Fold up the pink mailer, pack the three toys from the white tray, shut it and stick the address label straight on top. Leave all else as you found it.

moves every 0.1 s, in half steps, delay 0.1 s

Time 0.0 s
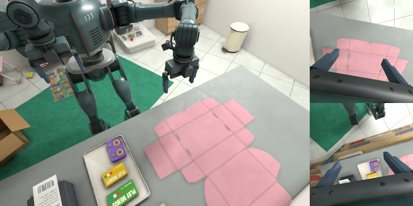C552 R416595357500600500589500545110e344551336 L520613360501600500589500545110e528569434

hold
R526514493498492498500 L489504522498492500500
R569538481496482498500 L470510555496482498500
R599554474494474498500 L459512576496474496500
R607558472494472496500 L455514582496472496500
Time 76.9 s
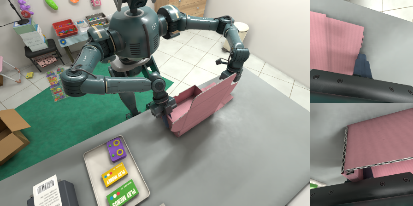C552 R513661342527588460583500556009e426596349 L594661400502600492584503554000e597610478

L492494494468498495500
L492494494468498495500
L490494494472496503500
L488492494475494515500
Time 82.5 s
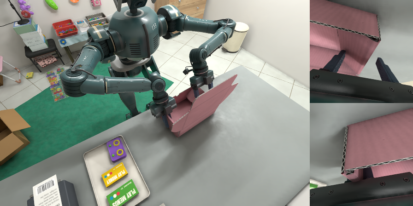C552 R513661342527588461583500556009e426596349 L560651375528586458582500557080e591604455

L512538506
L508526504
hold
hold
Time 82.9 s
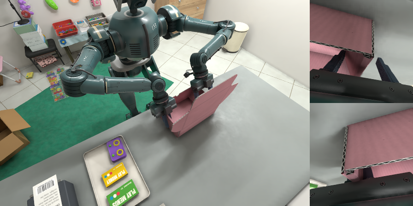C552 R513661342527588461583500556009e426596349 L562657376528586458582500557080e592607457

hold
R502524496494500496510 L500502498500500500460
R502526496494500496509 L500502496500500500460
R500530496 L500502496502500500460
R500534496 L502502498502500500460
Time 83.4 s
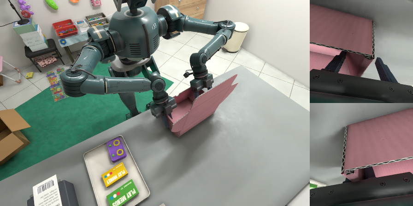C552 R513661342528588461582500557019e426596349 L561657376528586458583501556071e592607457

R498536496 L502500498500500500460
R498538496 L502500498500500498460
R498542496 L504502496500500498460
R498544496 L508502498502498498464
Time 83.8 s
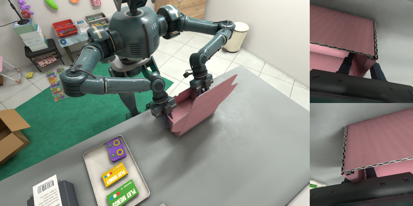C552 R513661342528587461582499557018e426596349 L560657375528586458583501556036e592607457

hold
L512502500502498498500
hold
hold
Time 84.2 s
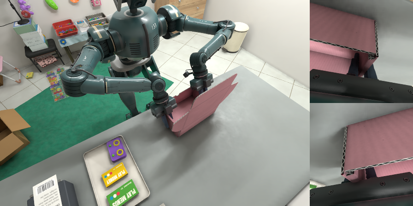C552 R513661343528588461582499557018e426596349 L561656376528587459582501557009e592607457

hold
R496524494 L500518494500502500497
R496510494 L500532494
R498508494 L500540496
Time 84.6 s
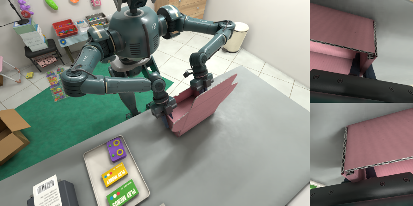C552 R513661342527588462582499557018e426596349 L561656376529587459582500557009e592607457

R500508494 L500546496500500500509
L500548498
L500532496
L500536496
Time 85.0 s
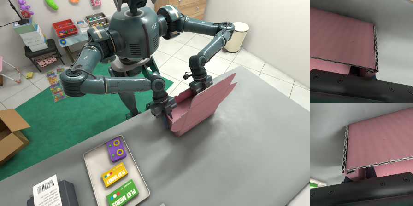C552 R513661342528587460583500556018e426596349 L561660376529586459582500557010e592609457

L500542496
hold
hold
hold
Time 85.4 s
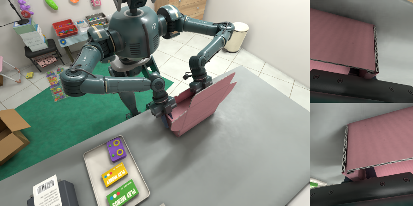C552 R513661342528587459583500556018e426596349 L561660376528587460582499557010e591609456

hold
R500512498 L502540496498502500510
L502542496498502500508
hold
